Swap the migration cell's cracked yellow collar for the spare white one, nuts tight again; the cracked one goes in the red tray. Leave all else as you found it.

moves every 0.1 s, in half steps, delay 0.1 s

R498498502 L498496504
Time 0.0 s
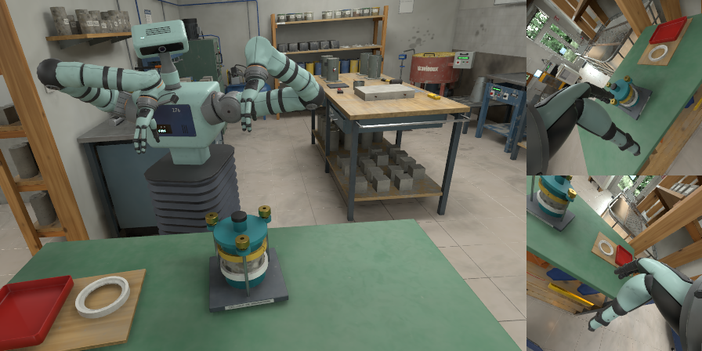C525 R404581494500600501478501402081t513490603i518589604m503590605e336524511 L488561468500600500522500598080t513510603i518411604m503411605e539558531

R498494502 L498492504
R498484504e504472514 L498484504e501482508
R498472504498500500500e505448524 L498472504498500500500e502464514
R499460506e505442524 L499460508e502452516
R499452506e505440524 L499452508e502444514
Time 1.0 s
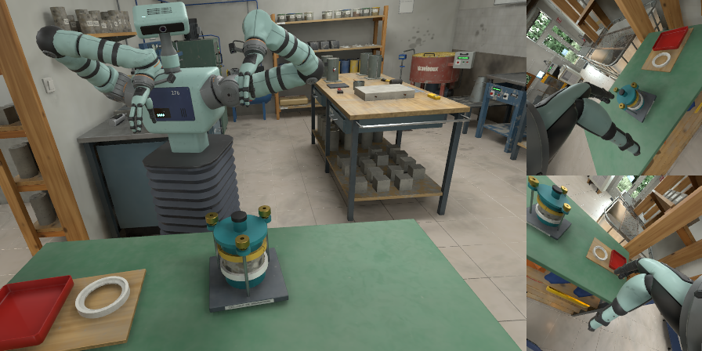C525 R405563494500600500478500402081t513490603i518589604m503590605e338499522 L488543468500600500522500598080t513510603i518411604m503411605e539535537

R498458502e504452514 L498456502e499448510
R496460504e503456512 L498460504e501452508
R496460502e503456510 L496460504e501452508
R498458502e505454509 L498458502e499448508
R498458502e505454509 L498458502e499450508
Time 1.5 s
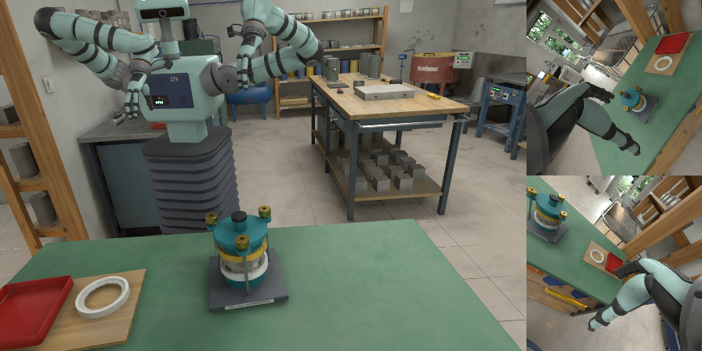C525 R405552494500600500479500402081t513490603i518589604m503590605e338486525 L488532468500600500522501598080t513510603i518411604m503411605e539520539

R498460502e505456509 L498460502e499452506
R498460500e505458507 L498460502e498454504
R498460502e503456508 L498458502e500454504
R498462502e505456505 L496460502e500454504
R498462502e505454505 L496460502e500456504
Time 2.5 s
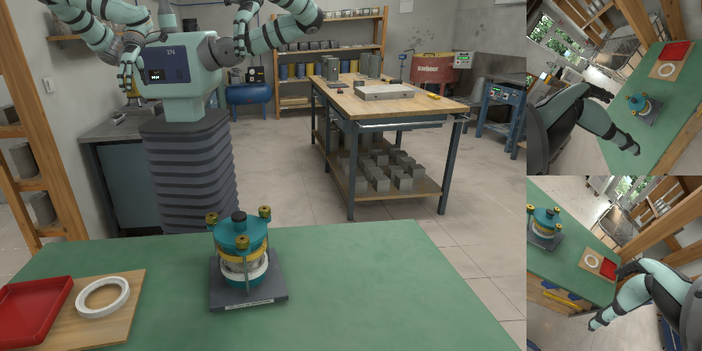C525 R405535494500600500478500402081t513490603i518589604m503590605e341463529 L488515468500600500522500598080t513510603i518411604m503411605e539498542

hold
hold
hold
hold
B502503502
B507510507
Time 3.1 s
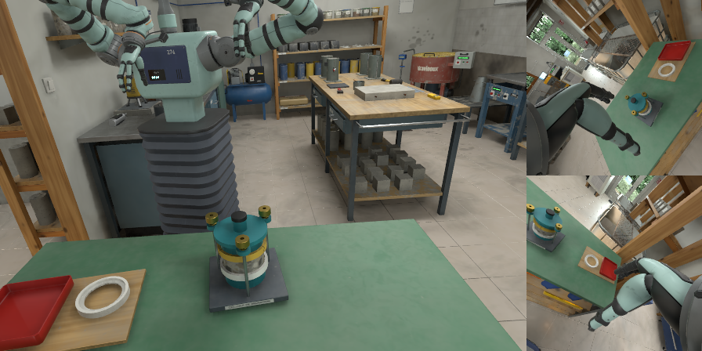C525 R405535494500600500478500402081t513490603i518589604m503590605e341464529 L487515468500600500522500598080t513510603i518411604m503411605e539498541

R502496500502500500500 B512518512
B517527517
B522534521
B526541526
B529547530
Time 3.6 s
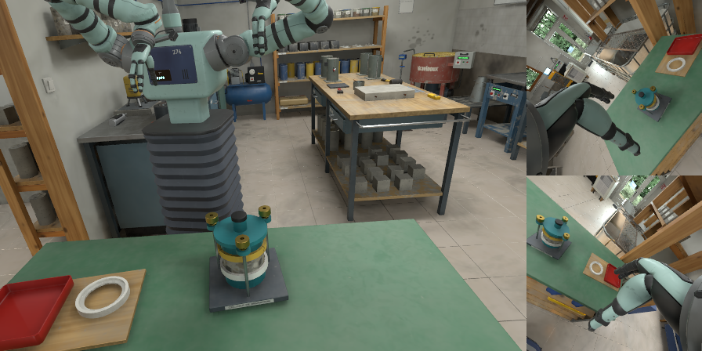C525 R421535483500600501485501401081t513490603i518589604m503590605e359464510 L505514462500600499516501599080t513510603i518411604m503411605e555499537

B531551532
B533554534
B535556536
B535556536
B534556535
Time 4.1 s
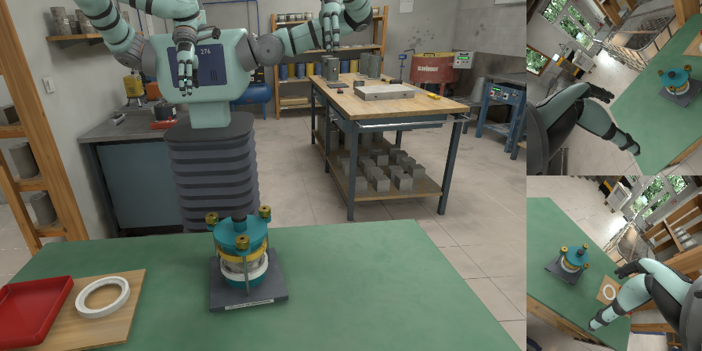C525 R460535461500600501498501400081t513490603i518589604m503590605e394464480 L546515451500600500503500600080t513510603i518411604m503411605e586498533

B533554534
B532550532
B529546530
B525540526
B521534521
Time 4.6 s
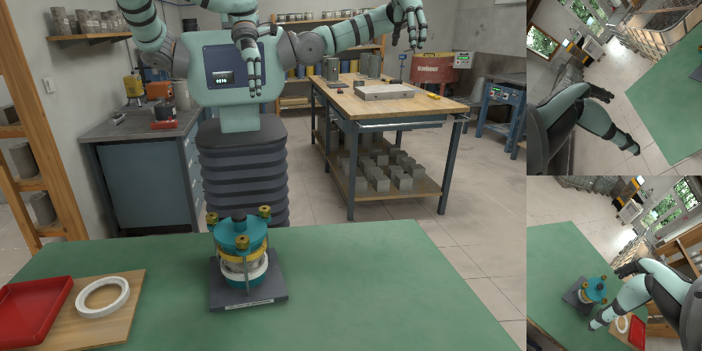C525 R496535446500600501509501400081t513490603i518589604m503590605e424463460 L584515446499600500491500600080t513510603i518411604m503411605e609498532

B517527517
B512518512
B506510506
hold
hold
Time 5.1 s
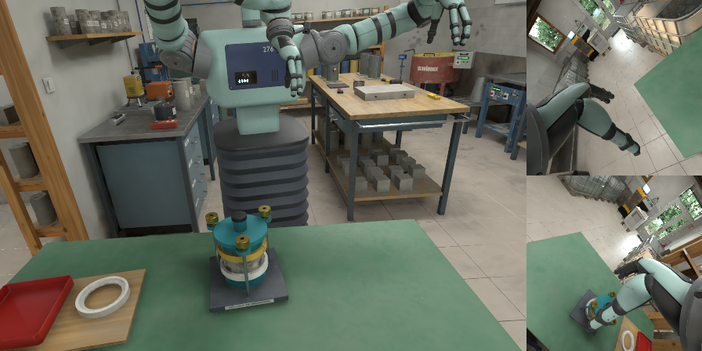C525 R515535441499600501515501401081t513490603i518589604m503590605e441463451 L602515446499600500485500599080t513510603i518411604m503411605e622498533

hold
hold
hold
hold
hold
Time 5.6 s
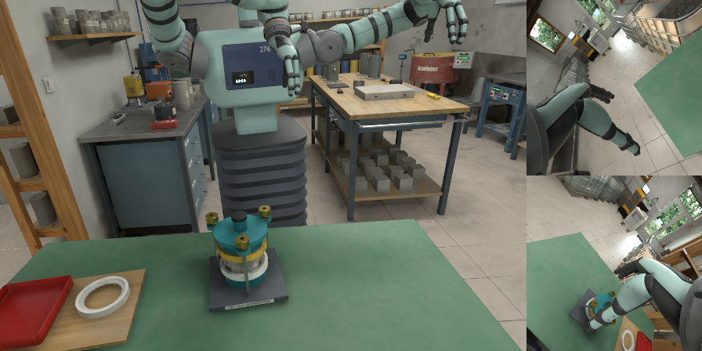C525 R514535441500600501515501401081t513490603i518589604m503590605e442464451 L600514446500600500485500599080t513510603i518411604m503411605e622498533

hold
hold
hold
hold
Li501500500
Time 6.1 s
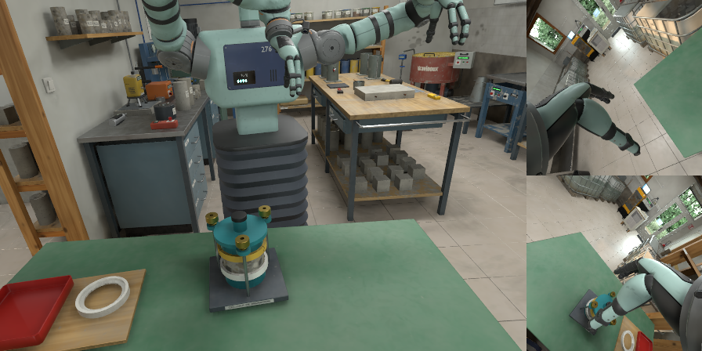C525 R514535441500600501515501401081t513490603i518589604m503590605e442464451 L601514446500600500485500599080t513510603i518411604m503411605e622498533

Li502500500m501500500
Lm502500500
hold
L496496502
hold
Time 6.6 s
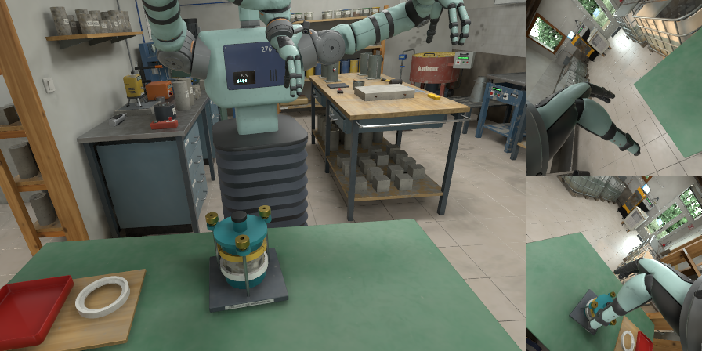C525 R514535441500600501515501401081t513490603i518589604m503590605e442464451 L601515446500600500485500599080t513510603i520411604m505411605e622498533

hold
hold
hold
Ri501500500
Ri502500500m501500500
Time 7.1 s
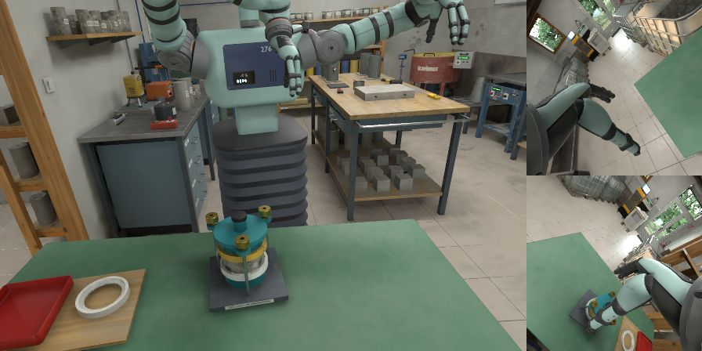C525 R514535441500600501515501401081t513490603i518589604m503590605e442464451 L601515446500600500485500599080t513510603i520411604m505411605e622498533

Rm502500500
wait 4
R498498502
R498500504502500498500
R503504512507502493500e502504496
R511512521519506488500e501508494
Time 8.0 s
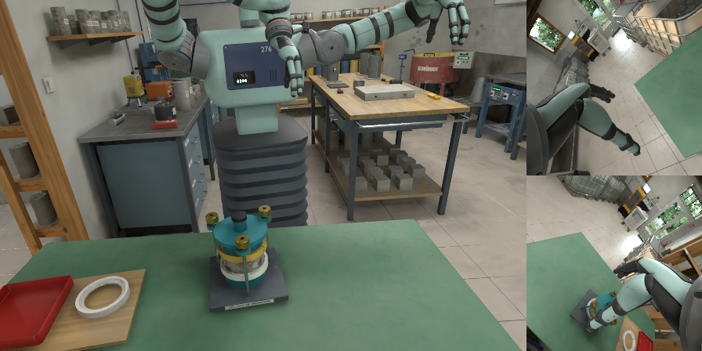C525 R515535442502600503514503401081t513490603i520589604m505590605e442464450 L601515446500600500485500599080t513510603i520411604m505411605e622498533

R516518532528510481500e499514488
R524520546539516473500e496522484
R533518557551522468500e496526480
R540514568562528462500e493532477
R547502575573538457500e491536475
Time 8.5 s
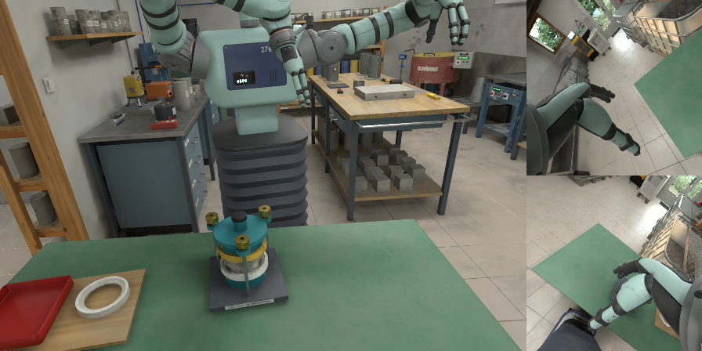C525 R524540457531586540502542409081t513490603i520589604m505590605e441470446 L601515446500600500485500599080t513510603i520411604m505411605e622498533

R554486578587548455500e489542473
R559466572600556456500e487548471
R561444557612566459500e484554470
R561426535625574463500e482558470
R557412503635578468500e481562472
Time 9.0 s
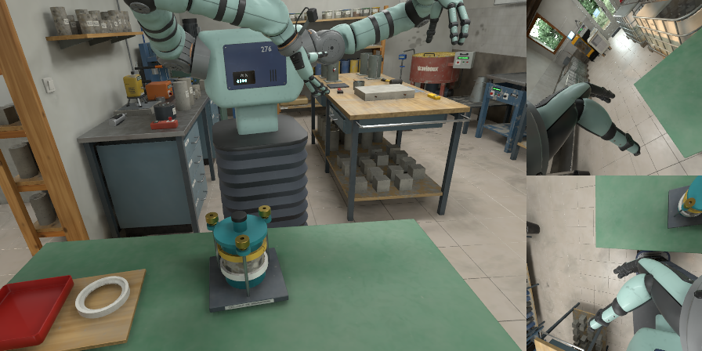C525 R543527474584509553497599487081t513490603i520589604m505590605e437482439 L601514446500600500485500599080t513510603i520411604m505411605e623498533

R548410464646582473500e481568474
R534420428654584476500
R518440395660584477500
R499470371662582477500e482574482
R479506359660582477500e482572486
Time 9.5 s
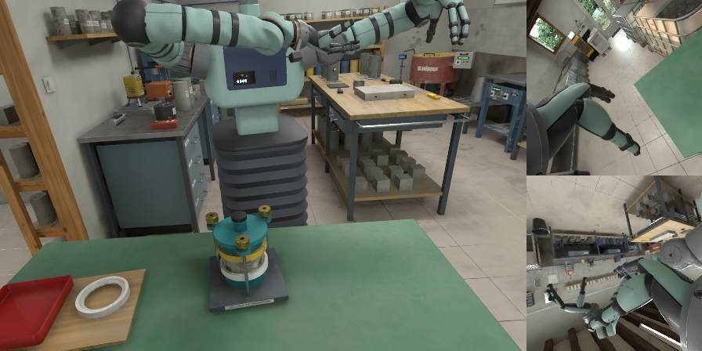C525 R552508448587482453550524583081t513490603i520589604m505590605e432499433 L601515446500600500485500599080t513510603i520411604m505411605e622498533

R459540360656582474500e483572490
R440572370648582472500e481568492
R426596388638584474500e486566498
R413608414624586475500e484562500
R406616441610586479500e484554502
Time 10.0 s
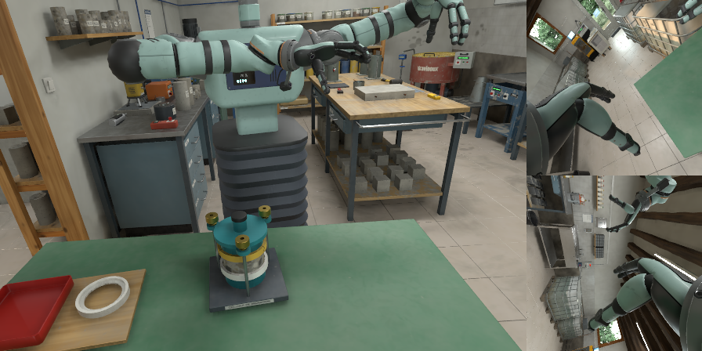C525 R538529415542556429581441501081t513490603i520589604m505590605e428514431 L601514446500600500485500599080t513510603i520411604m505411605e623498533

R403618463595586485500e486556504
R403606483579580491500e493550507
R409594501566574496500e491544507
R415582512555566502500e491538507
R423566517543558505500e493534507
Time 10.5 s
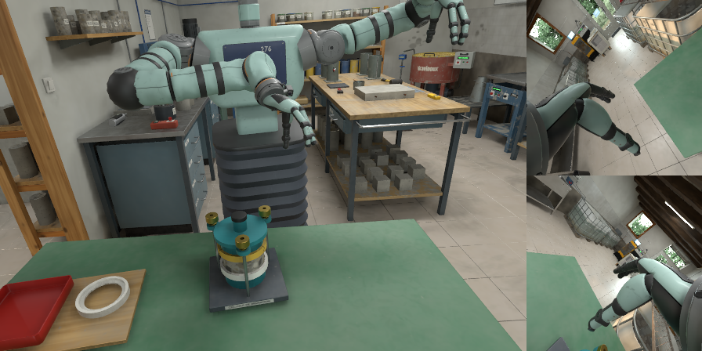C525 R509563411510597477534475409081t513490603i520589604m505590605e422530433 L601515446500600500485500599080t513510603i520411604m505411605e623498533

R436552520533548506500e495530507
R446542518527538507500e495524507
R456530517519530508500e497520506
R467520514513522507500e498514504
R479512511509514505500e500510502
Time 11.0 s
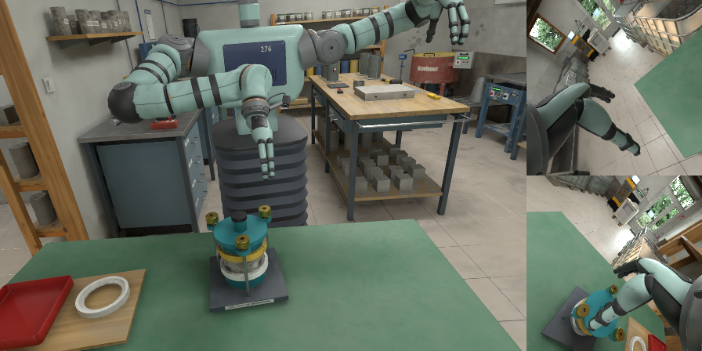C525 R496574415501600498502498400081t513490603i520589604m505590605e420537435 L601514446500600500485500599080t513510603i520411604m505411605e623498533

R487504506
R494500503502502502500
hold
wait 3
R496496502
R495494505
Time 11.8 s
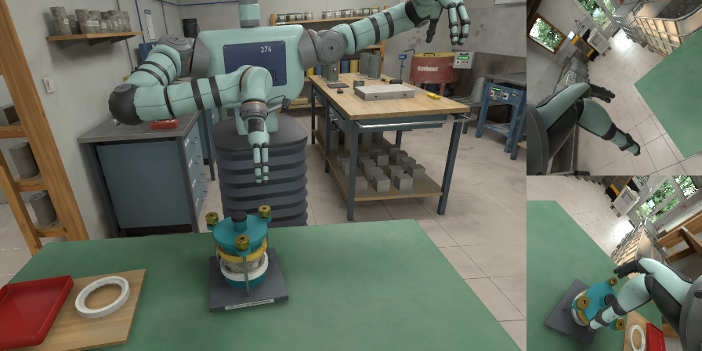C525 R494575416499600500499500400081t513490603i520589604m505590605e420537435 L601515446500600500485500599080t513510603i520411604m505411605e623498533

hold
hold
R498526502500520498500t500501500i500496501m500498500 L487526495500506500500t500499500i500504501m500502500
R498556502500538498500t500507501i500490501m500493500 L476558487500510500500t500493501i500510501m500507500
R498564500498528500500t500512501i500486501m500488500 L467580480500514500500t500488501i500514501m500512500
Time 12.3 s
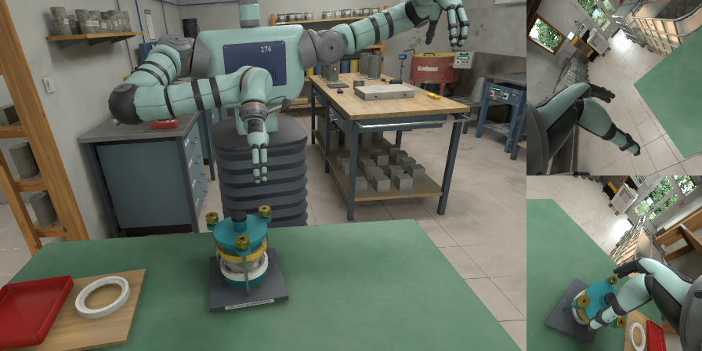C525 R494579417500600500488501401081t513490603i520587605m505589605e423539436 L599519445500600500488500599080t513509603i520414605m505412605e623499533

R498558500498514500500t500514501i500488500m500488500 L461596474500518500500t500487501m500512500
R496546502500506500500t500506500i500496500m500490500 L457602475500520500500t500495500i500504500m500505500e464408488
R494534503t500505500i500497500m500495500 L459602477498518500500t500495500i500502500m500505500e445386464
R494518503t500505500i500497500 L459600475498518500500t500490500i500505500m500505500
Rt500516499i500491499m500494499 L459596475498520500500t500498500i500501500m500502500
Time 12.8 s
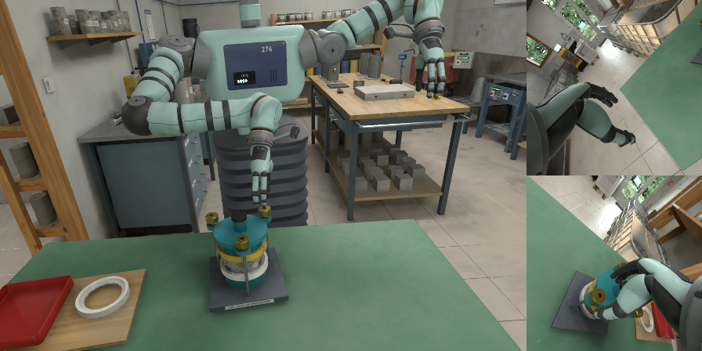C525 R494593416500600500477500403057t513504605i520573606m505574605e424546438 L590547437501600501504499600058t513496605i520426606m505425605e612477524

Rt500504500i500499500m500498500 L465586478498518502500t500491500i500503500m500504500
R502498502t500497500i500503500m500500501 L474574483498514502500t500503500i500498500m500499500e486510433
Rm500502500 L479556490498510502500e501526454
Ri500502500m500501500 L483538494498508502500m500499500e504524469
L490518499
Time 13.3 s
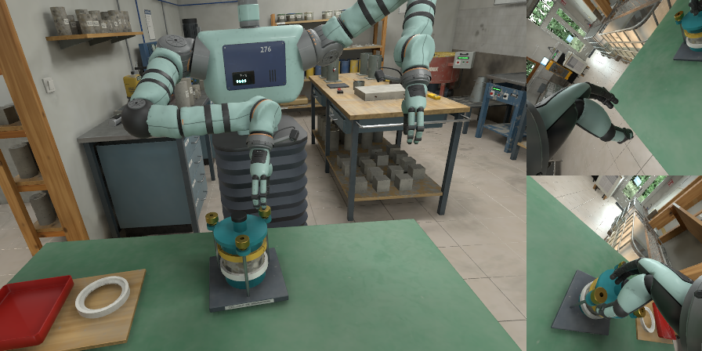C525 R494593416500600500478500403053t513507605i520572605m505572605e425546438 L583568432500600501518499598054t513493605i520427606m505426605e608479508

hold
hold
L496496500
hold
R498498500
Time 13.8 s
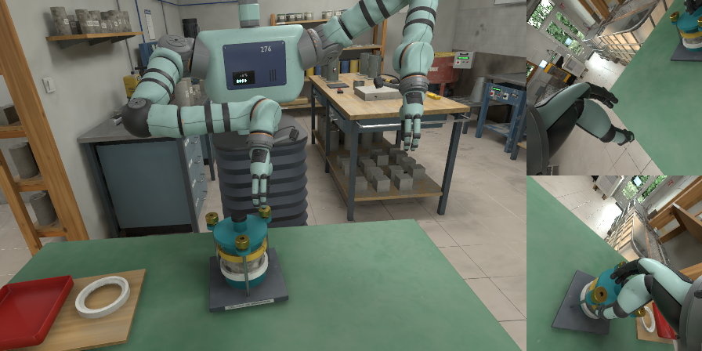C525 R494593416500600500478500403054t513506605i520573605m505573605e425546438 L582569432500600500519500598055t513495605i520427606m505427605e609479507

L496496502
L496494502
L496494502
hold
hold
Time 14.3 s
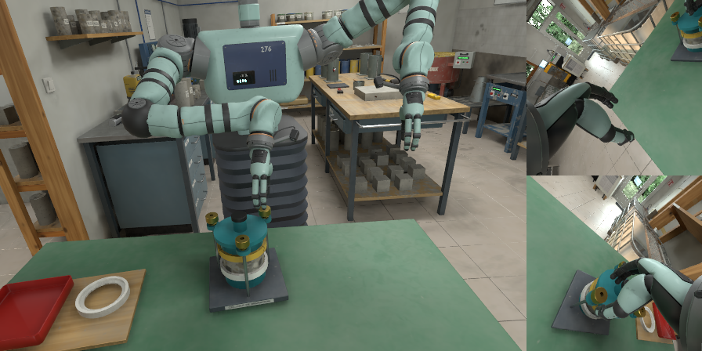C525 R494593416500600500478500403054t513506605i520573605m505573605e425546438 L582569431500600500519500598055t513495605i520427606m505427605e609479507

hold
R496514502t500506500i500495500m500494500
R494530503t500511500i500489500m500489500
R494530501t500512500i500488500m500488500
R496524502t500511500i500488500m500488500
R496514502t500510500i500495500m500495500
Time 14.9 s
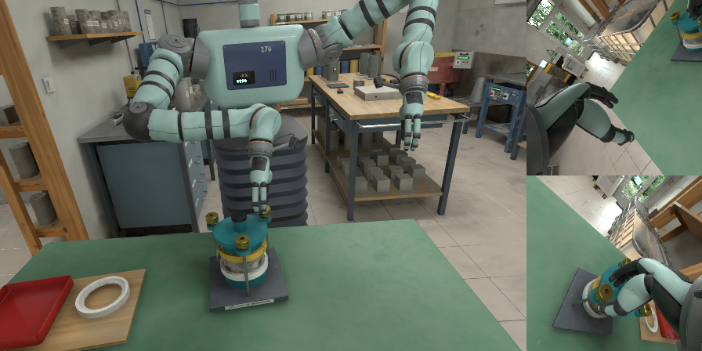C525 R493599416500600500478500403033t513516605i520562605m505561605e424550440 L582569431500600500519500598055t513495605i520427606m505427605e609479507

R496508502t500503500i500497500m500495500
Rt500499500m500499500
Rt501511497i499492498m500494498
R498498502t502524491i499486496m500489495
Rt504532486i498482494m499485493
hold
Rt503524491i498485496m499488496
